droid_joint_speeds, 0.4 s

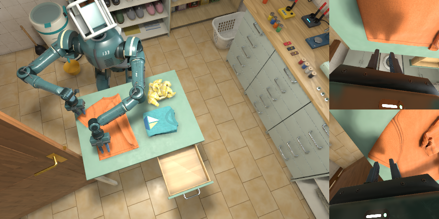R joints 87 38 -89 113 -99 83 -121, 433 -97 876, 15 10 -98, -28 96 5, 29. L joints 90 17 -98 68 -120 76 -103, 658 127 876, 49 23 -84, -34 94 5, 29. Torso joints 317. Base. Camera 897 529 2184, -40 -5 -92, -14 99 0

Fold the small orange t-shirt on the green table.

[0.02, 0.04, -0.03, -0.04, -0.02, 0.08, 0.03, 0.74, -0.04, -0.09, 0.02, -0.10, -0.05, -0.13, 0.05, 0.74, 0.000, 0.000, 0.000, 0.000]
